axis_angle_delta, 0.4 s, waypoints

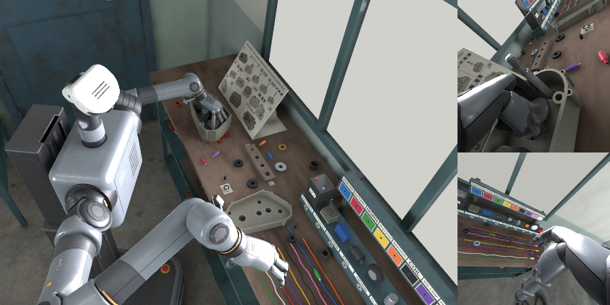R 516 -299 450, 0 0 -100, 100 0 0, 96, tips 17 -13 122, 29 106 123, 6 107 125, -18 107 121. L 326 581 59, 7 3 -100, -96 29 -6, 56, tips 16 -8 124, 27 -81 125, 6 -80 125, -14 -42 56. Base. Camera 451 -707 1303, -2 66 -75, 99 9 5

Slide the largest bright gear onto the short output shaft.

right position: 0.0 0.0 0.0
left position: 0.1 -0.1 2.5; rotation: 0.28 0.83 -0.48 0.1; gripper: 5.7; thumb: 0.0 0.0 0.0; index: 0.0 0.1 0.0; middle: 0.0 -0.2 0.0; ring: 0.0 0.0 0.0
base: 0.0 0.0 0.0
